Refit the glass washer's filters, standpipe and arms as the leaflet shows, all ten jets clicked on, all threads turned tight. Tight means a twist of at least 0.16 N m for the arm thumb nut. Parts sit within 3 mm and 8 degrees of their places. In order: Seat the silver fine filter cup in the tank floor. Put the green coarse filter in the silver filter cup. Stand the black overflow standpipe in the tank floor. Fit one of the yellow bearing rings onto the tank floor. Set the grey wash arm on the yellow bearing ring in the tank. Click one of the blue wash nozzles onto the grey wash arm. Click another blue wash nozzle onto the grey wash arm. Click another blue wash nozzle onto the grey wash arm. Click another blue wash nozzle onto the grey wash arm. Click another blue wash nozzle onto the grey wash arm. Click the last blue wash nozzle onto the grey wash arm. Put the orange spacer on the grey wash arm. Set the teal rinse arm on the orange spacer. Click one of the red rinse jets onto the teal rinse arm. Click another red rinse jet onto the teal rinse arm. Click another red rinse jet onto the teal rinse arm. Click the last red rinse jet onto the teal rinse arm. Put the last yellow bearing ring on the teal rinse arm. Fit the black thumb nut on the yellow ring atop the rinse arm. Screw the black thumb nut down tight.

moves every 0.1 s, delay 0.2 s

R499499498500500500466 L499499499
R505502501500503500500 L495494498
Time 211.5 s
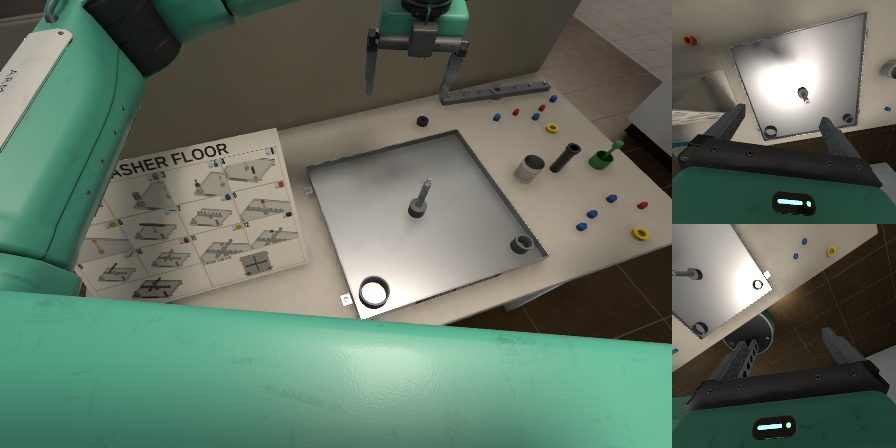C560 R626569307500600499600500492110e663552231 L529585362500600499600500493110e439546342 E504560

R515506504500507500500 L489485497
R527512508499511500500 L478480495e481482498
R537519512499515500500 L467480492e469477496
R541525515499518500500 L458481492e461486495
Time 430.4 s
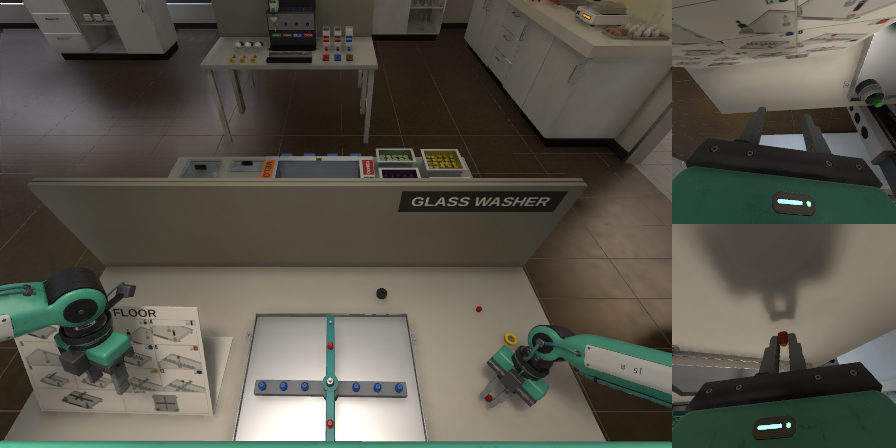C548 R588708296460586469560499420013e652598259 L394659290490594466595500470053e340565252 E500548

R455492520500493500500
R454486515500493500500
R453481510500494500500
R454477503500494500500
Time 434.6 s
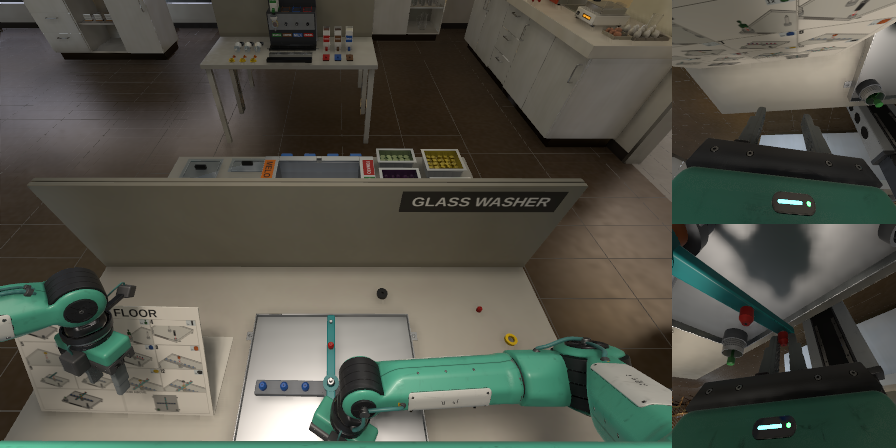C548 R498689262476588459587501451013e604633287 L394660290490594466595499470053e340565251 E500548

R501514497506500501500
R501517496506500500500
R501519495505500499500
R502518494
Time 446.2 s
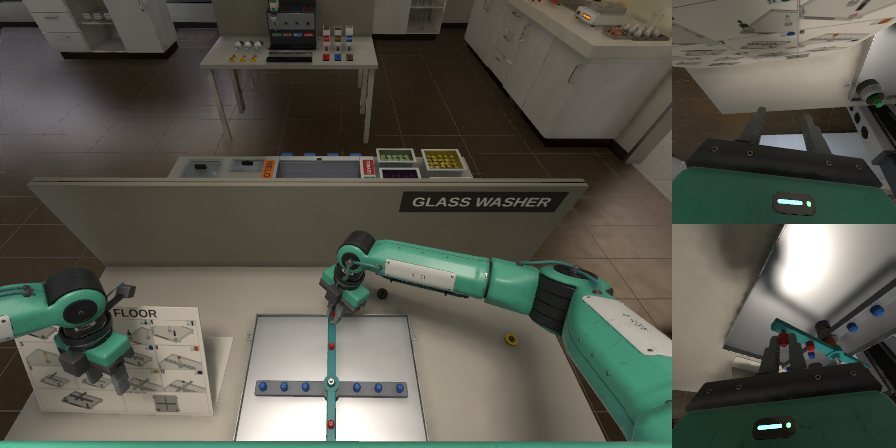C548 R499684334477594475571499430014e596615311 L394660290490594466595499470053e341565251 E500548

hold
hold
R502499499
R502499500
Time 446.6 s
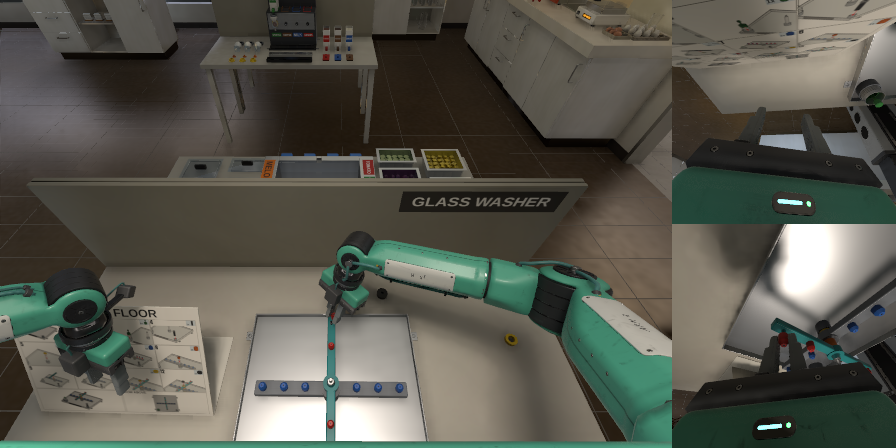C548 R498684334476594475571499430014e595615311 L394660290490594466595499470053e340565251 E500548

hold
R501499499
hold
hold
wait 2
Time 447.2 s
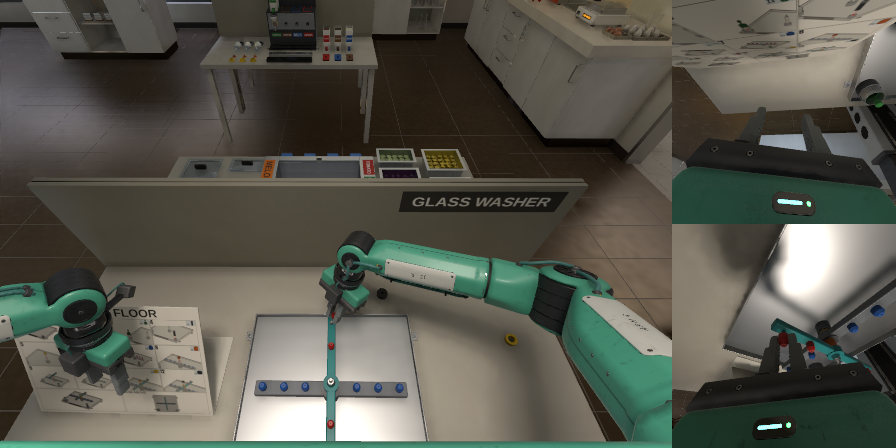C548 R499684335476594475571499430014e595615311 L394660290490594466595499470053e341565251 E500548

hold
R498501495
R495504493
R496507494
R499509497
R501510499498500500500
R502509500497500500500
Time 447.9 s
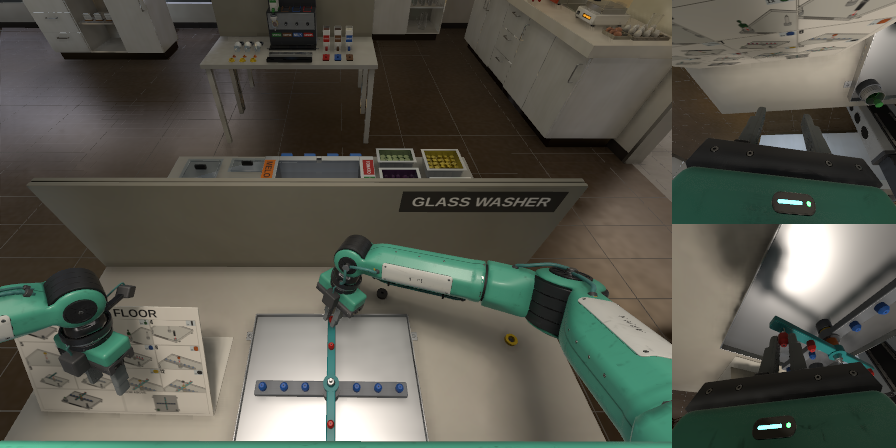C548 R497686333476594475571499430014e594616310 L394660290490594466595499470053e341565251 E500548

R501508500495500501500
R500508499494500501500
R500510499494500500500
R501514499494500499500
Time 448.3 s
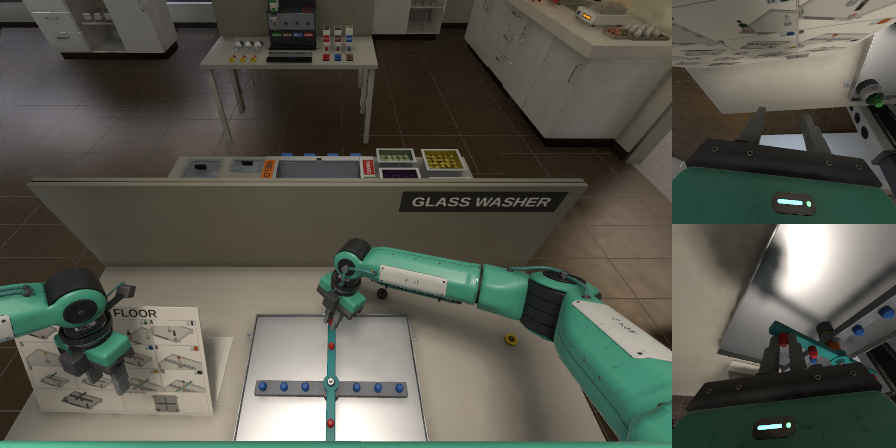C548 R497690333476592470571496430014e592618310 L394659290490594466595499470053e340565251 E500548

R501517498494500500500
R501520498495500500500
R502519499
R503516499
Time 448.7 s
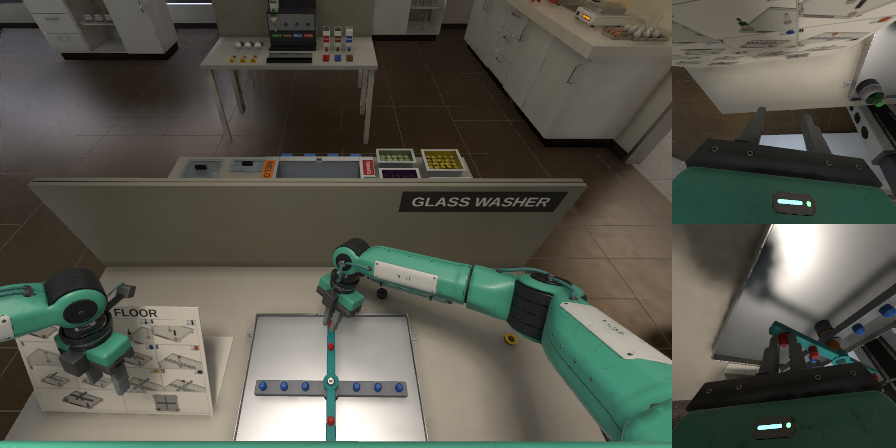C548 R496694334476589461571489431014e587619311 L394660290490594466595500470053e340565252 E500548

R504507499505500499500
R504498499508500499500
R504493499509501499500
R503489499509501499500
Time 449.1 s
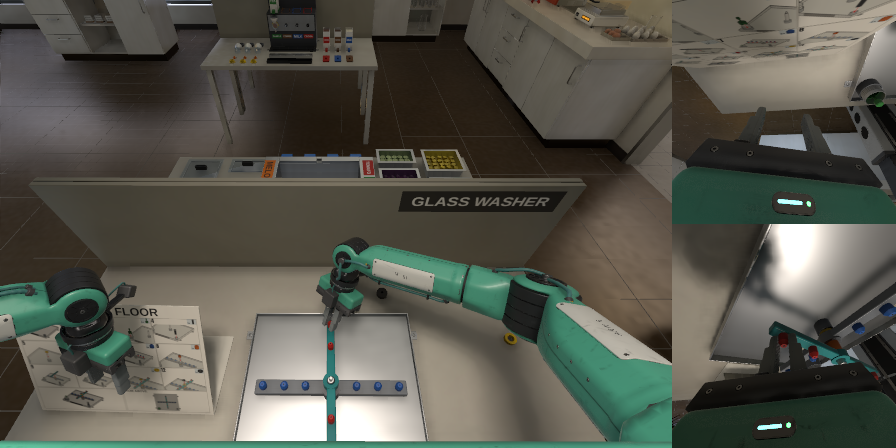C548 R496694334476588460572489431014e587620311 L394660291490594466595499470053e341565253 E500548

R502487499509500500500
R502488498510500500500
R501489498509500500500
R501491498506500500500
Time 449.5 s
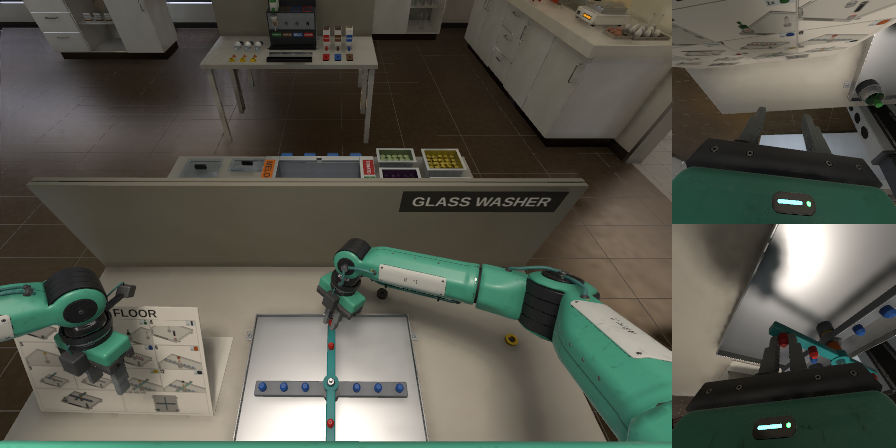C548 R497690333476593472571497430014e593617310 L394659290490594466595499470053e340565251 E500548

R501494498503500500500
hold
hold
hold
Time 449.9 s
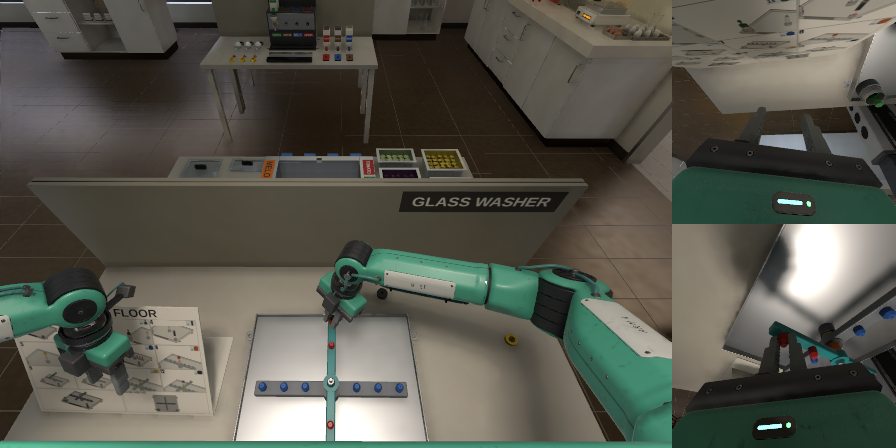C548 R497686332476595481571504430014e596615310 L394659290490594466595499470053e340565251 E500548

hold
hold
R501500498
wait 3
R501502498498500500500
R501504499496500500500
R501505499495500500500
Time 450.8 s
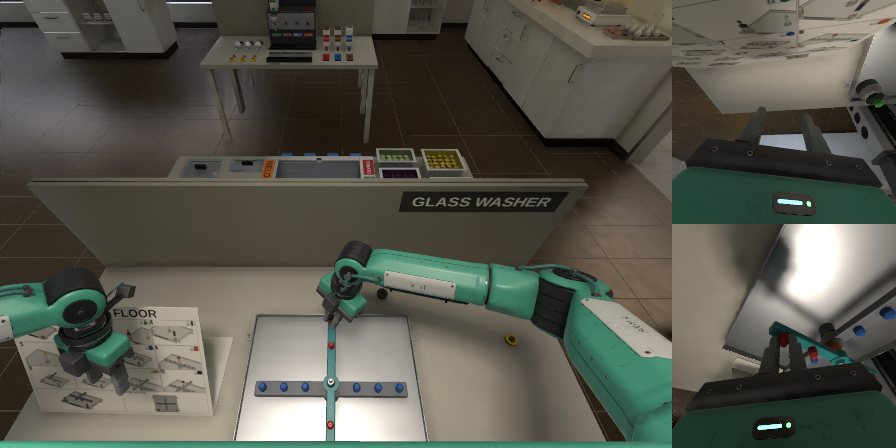C548 R497686332476595481571504430014e596616310 L394659290490594466595499470053e341565251 E500548

R501505499496500500519
hold
R501500499
hold
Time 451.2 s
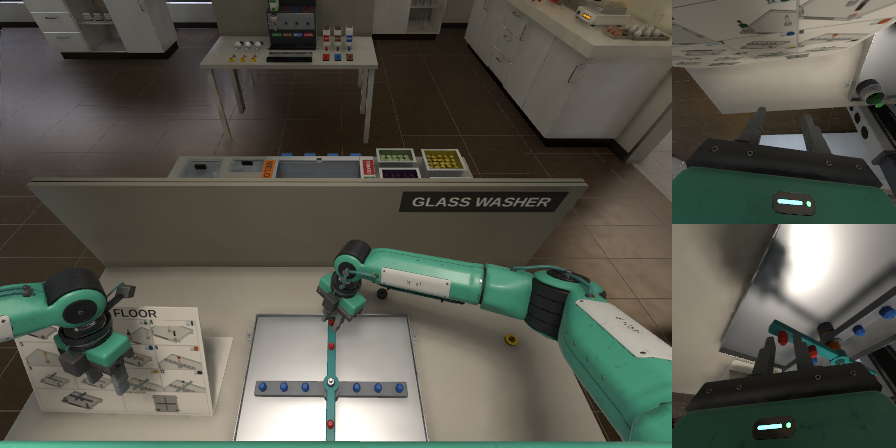C548 R497689332476594475571499430033e594616310 L394659290490594466595499470053e341565251 E500548

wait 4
R501499500
hold
hold
hold
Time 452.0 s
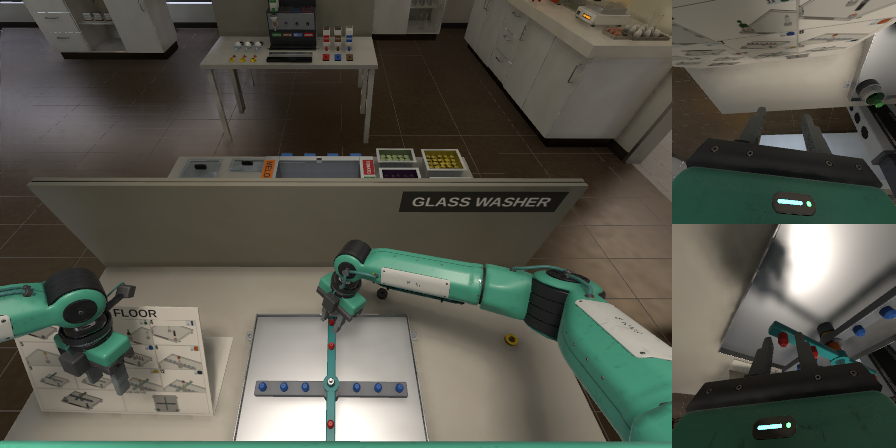C548 R497689333476594475571499430033e594617310 L394659290490594466595499470053e341565251 E500548

R501490499
R503481499500500500521
R513478499
R526479499
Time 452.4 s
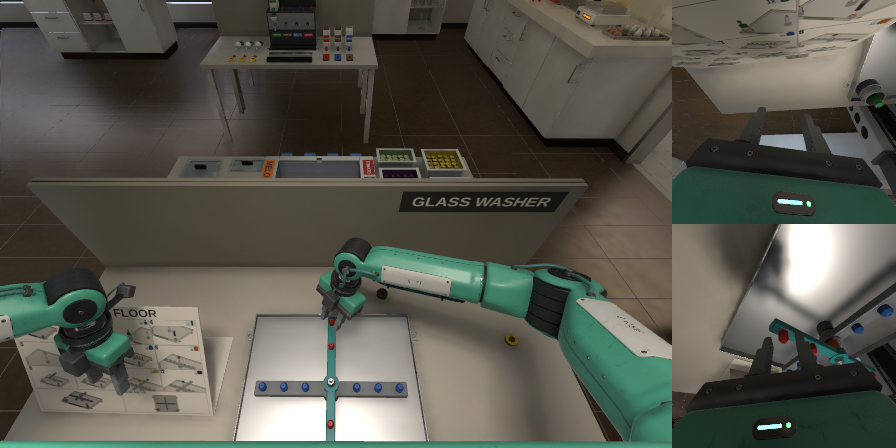C548 R497686333476594475571499430033e594616310 L394660290490594466595499470053e341565251 E500548

R540482500
R550487500
R555493500
R555498500
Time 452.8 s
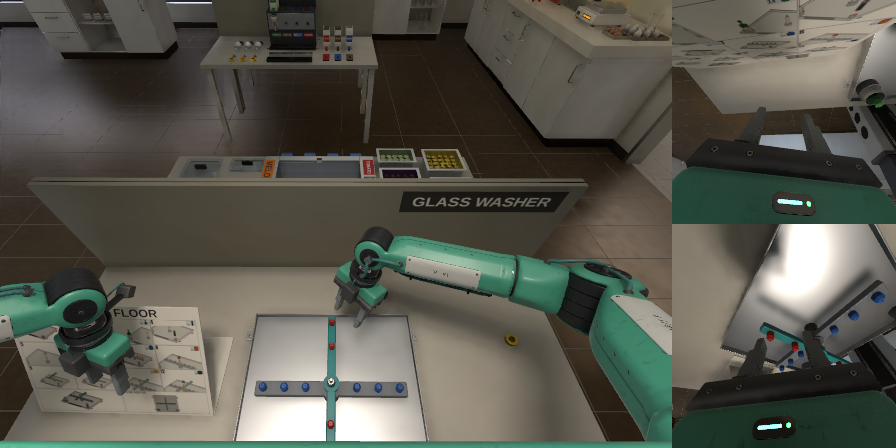C548 R510678333476594476571500430054e605611309 L394660290490594466595499470053e341565251 E500548

R555503500
R555506500
R555509500
R555511500
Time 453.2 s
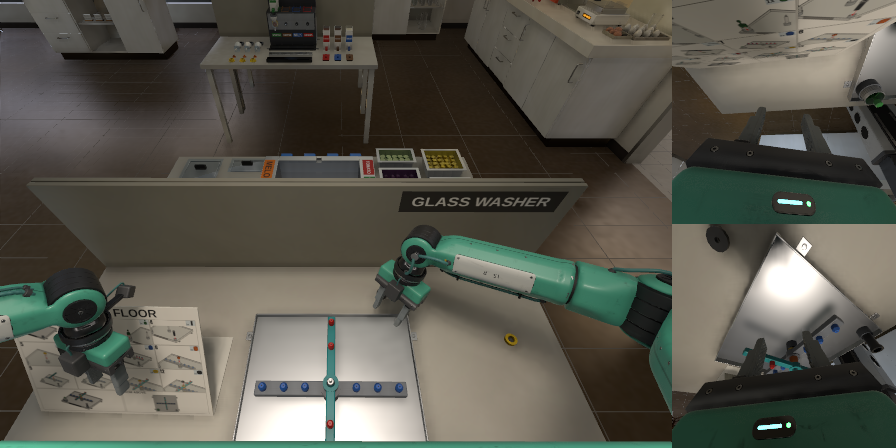C548 R534678334476594475571500430054e622605301 L394659290490594466595499470053e340565251 E500548

R554513500
R553515500
R553516500
R553516500
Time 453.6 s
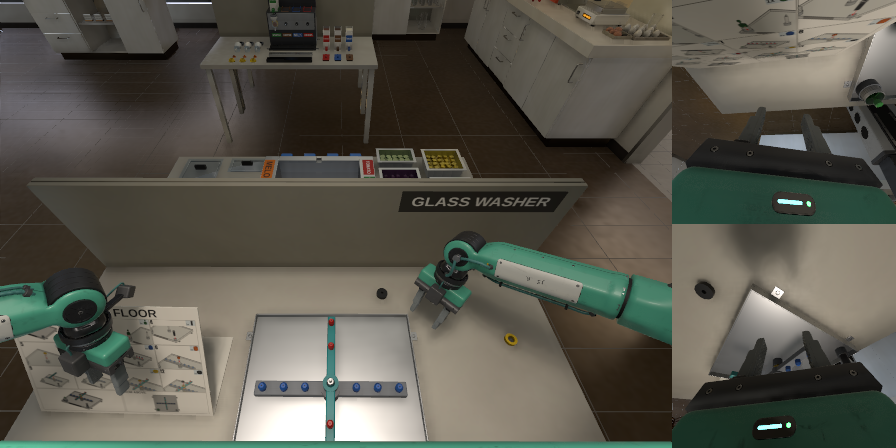C548 R558683335476594475571500430054e635601290 L394659290490594466595499470053e340565251 E500548

R553516501
R553516500
R553515501
R553514501
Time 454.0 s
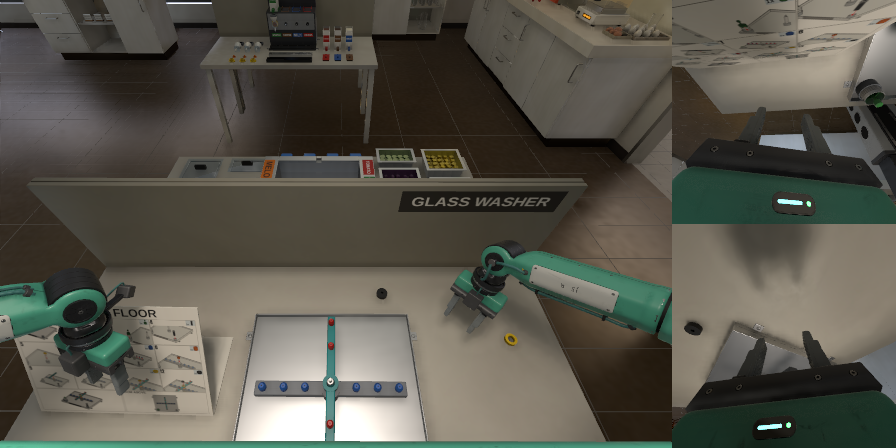C548 R581691335476594475571499430054e642598282 L394659290490594466595499470053e340565251 E500548

R553514500
R553513500
R553513500
R550512500
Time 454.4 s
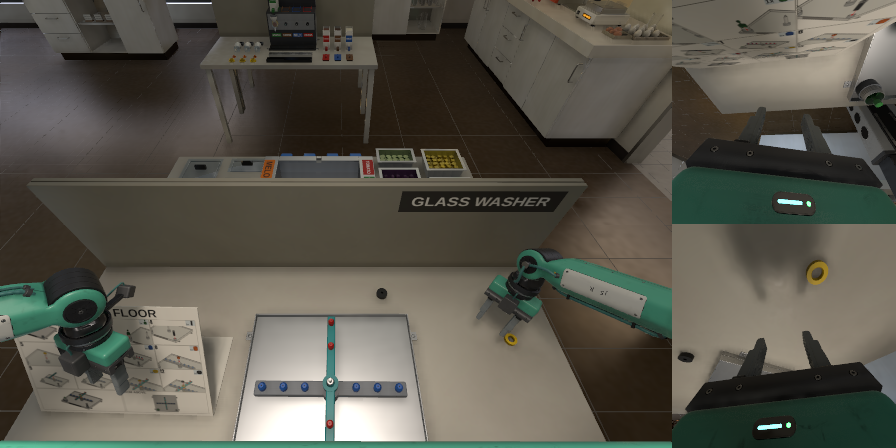C548 R605697336476594475571500430054e646596276 L394659290490594466595500470053e340565251 E500548

R538511500
R525510500
R512505499
R503500499
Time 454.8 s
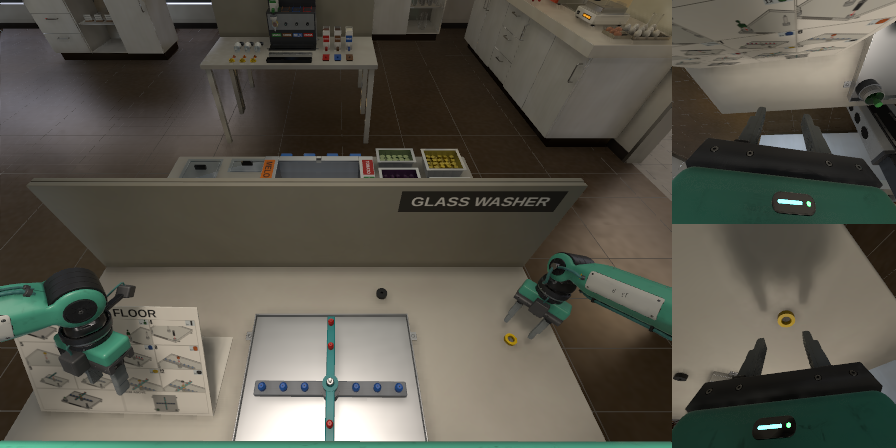C548 R624703336476594475571500430054e646597274 L394659290490594466595500470053e340565251 E500548

R500499499
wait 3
R499499500
hold
R499499499
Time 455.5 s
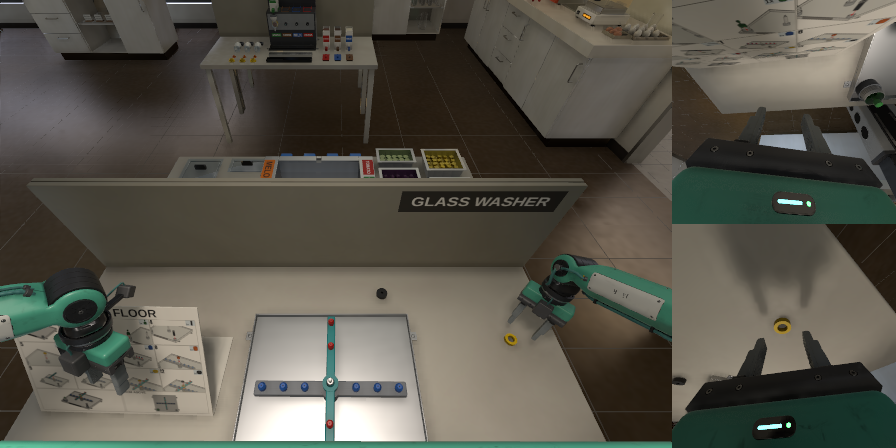C548 R626704336476594475571499430054e646598275 L394659290490594466595500470053e340565251 E500548

hold
hold
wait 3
R498506497
R495514495
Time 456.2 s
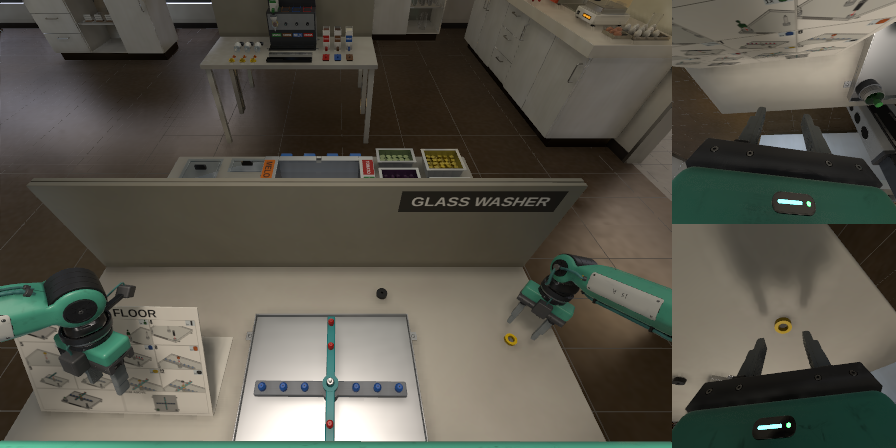C548 R625704337476594475571499430054e646598275 L394659290490594466595500470053e340565251 E500548

R493520493
R493523493
R494520493
R496514495
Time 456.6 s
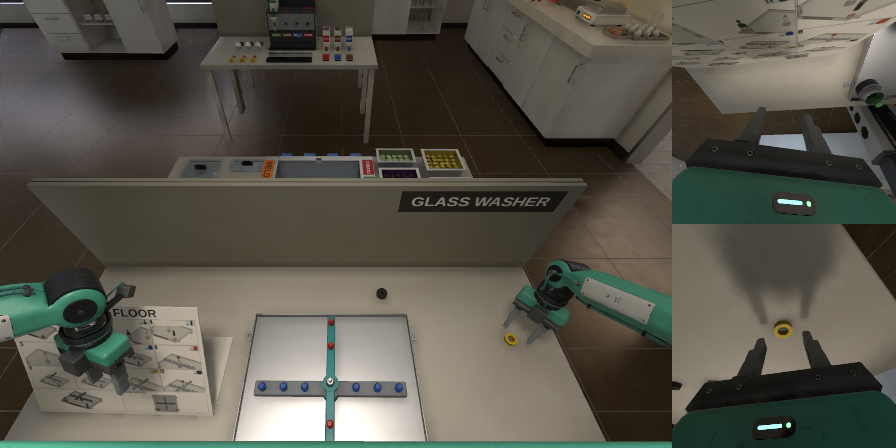C548 R624710335476594475571499430054e644601275 L394659290490594466595500470053e340565251 E500548

R498508497
hold
R500500499
R500500499500500500460
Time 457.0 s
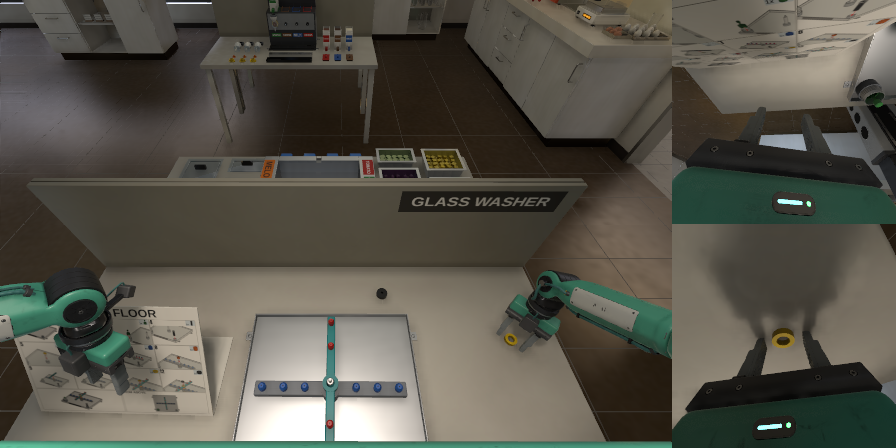C548 R622716333476594475571499430054e642605276 L394659290490594466595500470053e340565251 E500548

R500500499500500500460
R500500499500500500460
hold
hold
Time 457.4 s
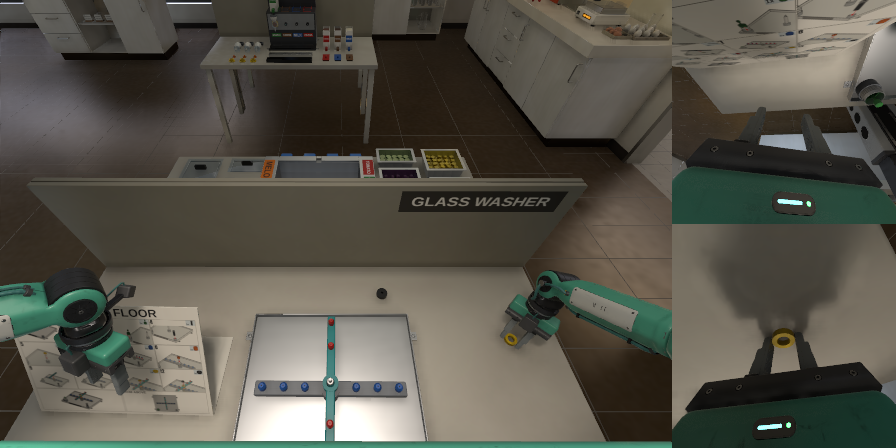C548 R622716333476594475571499430031e642605276 L394659290490594466595500470053e340565251 E500548

hold
R500494499e502494502
R499487498
R492479497
R481474495
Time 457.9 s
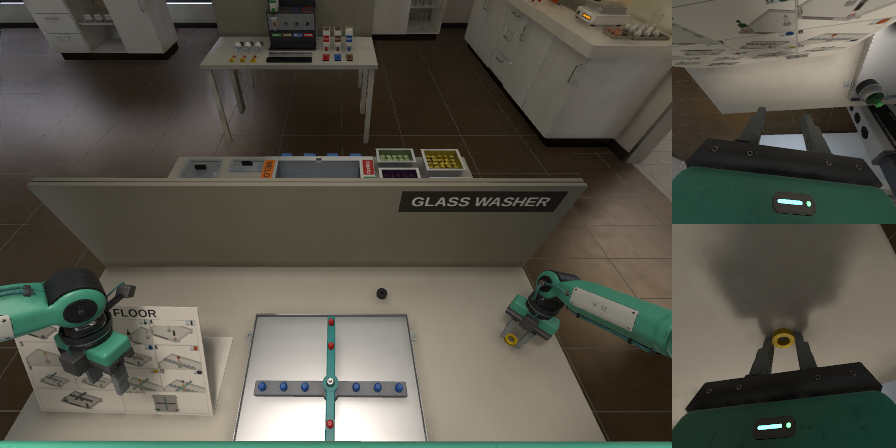C548 R622716333476594475571499430031e642604276 L394659290490594466595500470053e340565251 E500548

R469471491
R459470488
R454471488
R453474488
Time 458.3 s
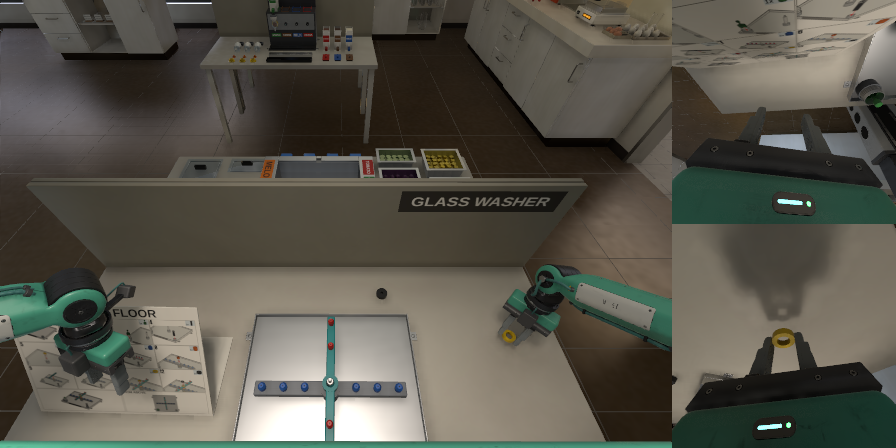C548 R614705331476594475571499430031e647597273 L394659290490594466595500470053e340565251 E500548

R451476487
R451477487
R451478487
R450479487
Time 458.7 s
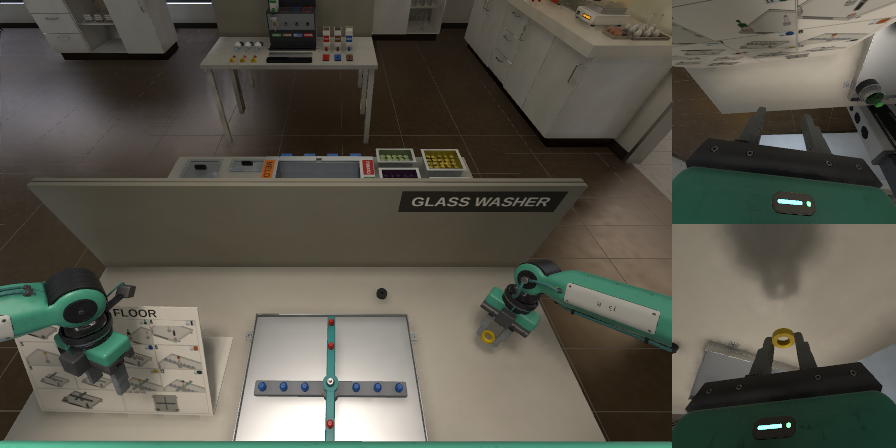C548 R590693325477594475571499430031e649594273 L394659290490594466595500470053e340565251 E500548

R449480486
R449481486
R449483486e486509519
R449485487
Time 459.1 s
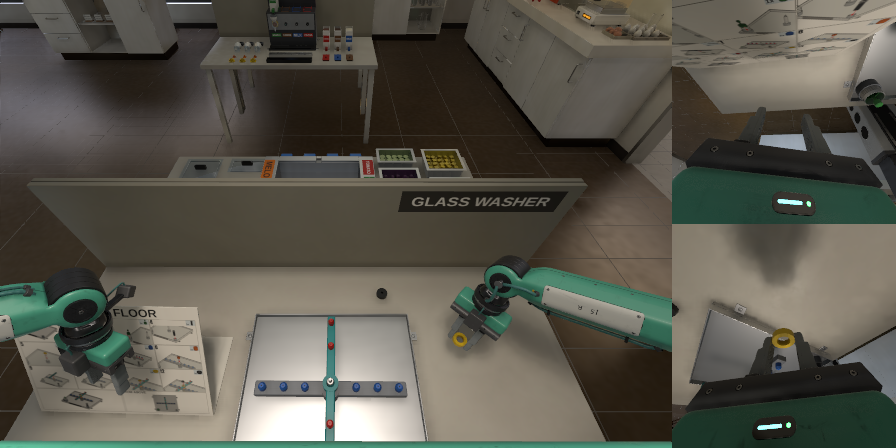C548 R571685320476594475571499430031e647596276 L394659290490594466595500470053e340565251 E500548

R449486487
R448488486
R448490486
R448492486
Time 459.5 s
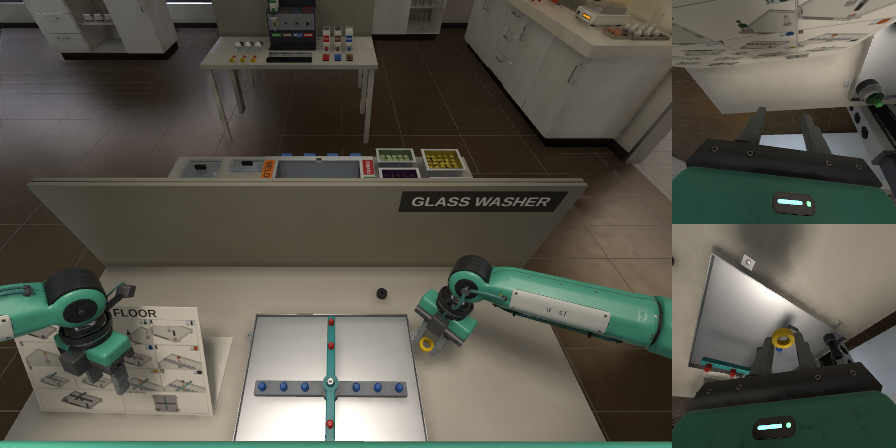C548 R548678314476594475571499430031e639601284 L394659290490594466595500470053e340565251 E500548

R447496486
R447499485
R448503485
R452506487500500501500
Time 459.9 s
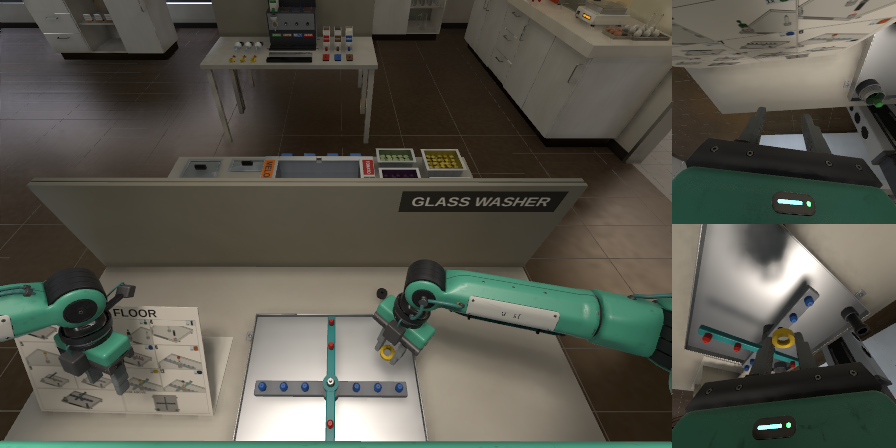C548 R525675309476594475571499430031e626610294 L394659290490594466595500470053e340565251 E500548

R463508490
R476508492
R489505496
R498501498
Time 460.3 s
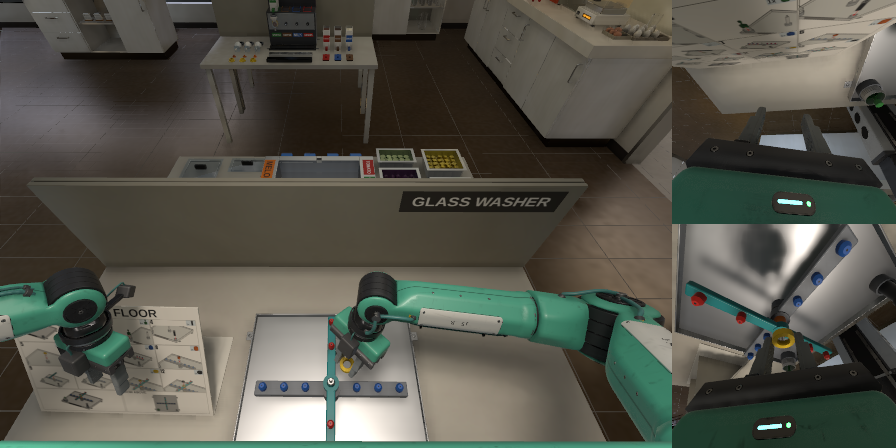C548 R504677303476594475571499430031e609618301 L394660290490594466595499470053e341565251 E500548

hold
hold
hold
hold
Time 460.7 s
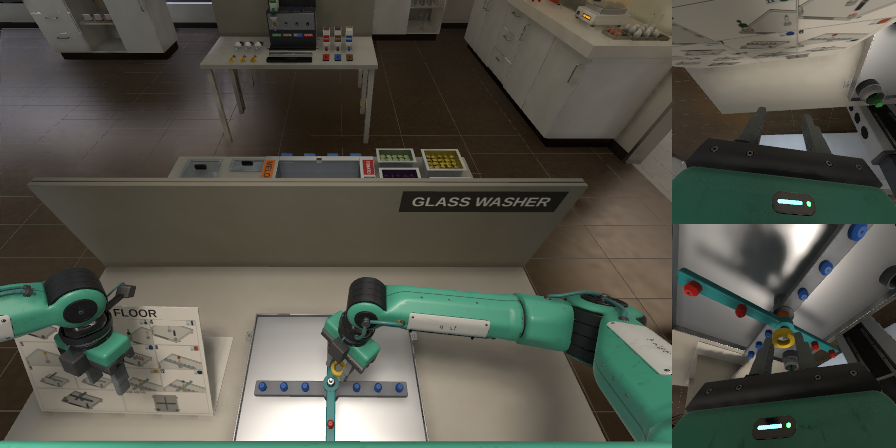C548 R501679302476594475571499430031e606620301 L394659290490594466595499470053e340565251 E500548

hold
R502500499
hold
R502499499
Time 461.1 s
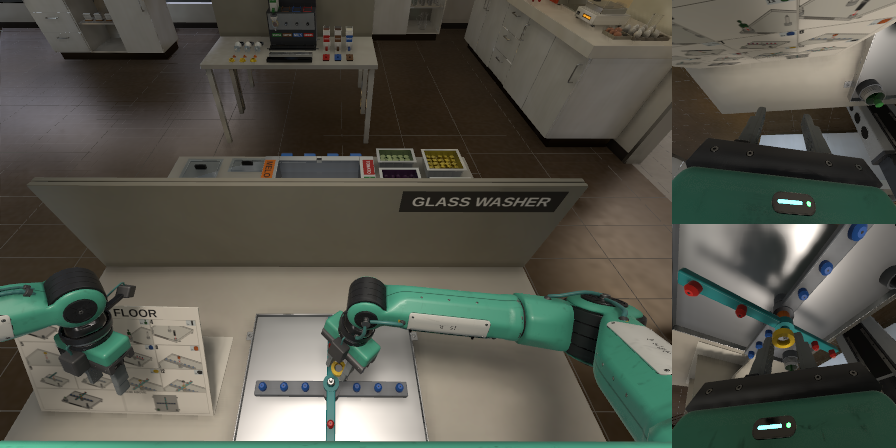C548 R501679302476594475571499430031e606620301 L394660290490594466595499470053e341565251 E500548

hold
hold
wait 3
R496502494
R492504489
